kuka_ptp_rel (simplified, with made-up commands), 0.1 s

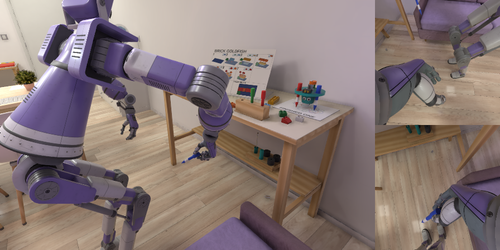R joints 95 68 -108 100 -94 35 -96, 384 -248 627, -29 73 -62, 49 -45 -75, 11, tips 15 34 124, 24 60 125, 6 59 125, -10 43 56. L joints 86 60 -103 91 99 -53 -43, 291 285 582, -52 27 -81, -18 89 42, 40, tips 15 -19 124, 24 -74 126, 6 -74 125, -10 -40 66. Torso joints 331. Base. Camera -202 -823 1168, 61 66 -43, 71 -70 -6

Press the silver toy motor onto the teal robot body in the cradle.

R: PTP_REL {A1 -1.84, A2 -1.68, A3 1.30, A4 -2.59, A5 8.07, A6 0.73, A7 1.57}
R: GRIP(0.0)
L: GRIP(39.7)
